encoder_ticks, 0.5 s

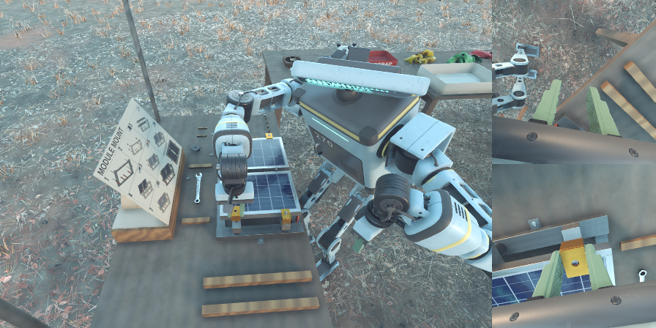R joints 127 1 -95 61 99 -90 0, 582 18 947, 0 -1 -100, 86 -50 1, 29. L joints 96 72 -46 132 100 -111 -31, 365 331 989, 1 0 -100, 100 1 1, 34. Torso joints 378. Base. Camera 840 460 1643, -41 -60 -69, -83 57 0
3493,2063,968,2745,3172,1025,2047,29,3145,2865,1527,3550,3182,788,1701,34,378,0,0,2048

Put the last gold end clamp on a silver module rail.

3485,2065,968,2744,3171,1030,2045,0,3145,2866,1527,3550,3182,788,1701,34,378,0,0,2048
